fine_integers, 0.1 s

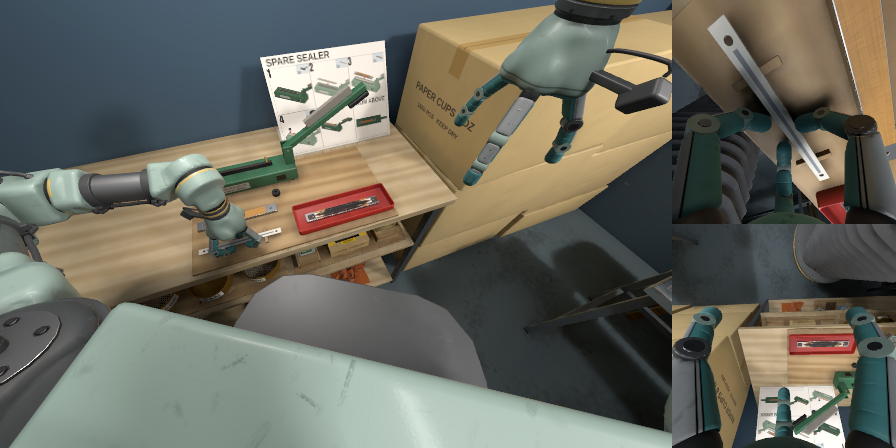R 423 -160 329, 0 0 -100, 0 100 0, 142, tips 0 -82 147, 71 41 147, -71 41 147. L 331 325 15, 0 0 -100, 86 52 0, 30, tips 0 22 132, 20 -12 132, -21 -12 133. Base. Camera 95 16 543, 55 12 -83, 21 -98 0
42304,-15968,32915,3,-31393,15,14210,0,-8182,14668,7068,4080,14675,-7070,4080,14674,33052,32518,1462,15425,27346,-29,3015,0,2201,13233,2036,-1191,13237,-2051,-1172,13253,0,0,0

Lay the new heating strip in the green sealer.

42296,-15966,32917,1,-31401,1,14210,0,-8180,14669,7067,4080,14675,-7068,4079,14675,33056,32521,1475,15421,27342,-30,2358,0,1993,13231,1643,-996,13236,-1658,-976,13253,0,4,2
